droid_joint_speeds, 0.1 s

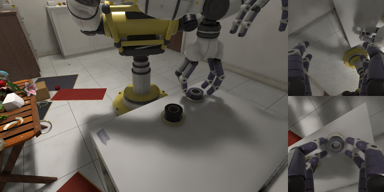R joints 128 -8 -106 75 120 -79 -13, 671 200 55, 0 0 -100, 0 100 0, 78, tips 30 -53 235, 29 51 235, -29 51 235, -29 -50 234. L joints 152 57 -110 102 -60 106 -45, 624 475 299, 0 0 -100, 0 -100 0, 202, tips 29 117 235, 29 -117 235, -29 -117 235, -29 117 235. Torso joints 163. Camera 1258 -116 436, -82 9 -56, 12 99 -2

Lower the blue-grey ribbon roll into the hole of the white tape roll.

[0.16, 0.01, 0.17, -0.15, 0.11, -0.26, -0.08, 0.60, 0.000, 0.000, 0.000, 0.000, 0.000, 0.000, 0.000, 0.000, 0.000, 0.000, 0.000, 0.000, 0.01, 0.00, 0.01, 0.00, 0.01, 0.01, 0.00, 0.00, 0.000, 0.000, 0.000, 0.000, 0.000, 0.000, 0.000, 0.000, 0.000, 0.000, 0.000, 0.000, -0.007]
